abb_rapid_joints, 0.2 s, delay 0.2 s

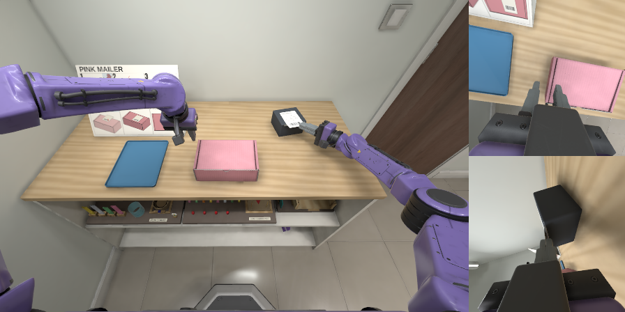R joints 69 43 89 45 25 -49 -6, 746 -297 82, 72 68 -15, -16 -4 -99, 0. L joints 131 27 43 94 -48 -66 68, 589 158 175, 29 0 -96, -1 -100 0, 30. Torso joints 708. Base. Head 0 50. Camera 127 0 620, 64 0 -77, 0 -100 0
T_ROB_R: MoveAbsJ [68.7,42.7,88.9,44.7,25.1,-49.1,-6.0], vmax, fine, tool0;
T_ROB_R: g_MoveTo 0.2;
T_ROB_L: MoveAbsJ [131.4,27.1,43.4,93.8,-48.0,-66.0,67.7], vmax, fine, tool0;
T_ROB_L: g_MoveTo 29.8;
Set_torso [708.2];
Set_base [0.0,0.0,0.0];
Set_head [-0.1,50.0];

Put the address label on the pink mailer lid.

T_ROB_R: MoveAbsJ [72.3,49.6,87.2,55.6,23.1,-43.9,-5.2], vmax, fine, tool0;
T_ROB_R: g_MoveTo 0.1;
T_ROB_L: MoveAbsJ [131.5,27.1,43.3,94.0,-48.1,-66.0,67.8], vmax, fine, tool0;
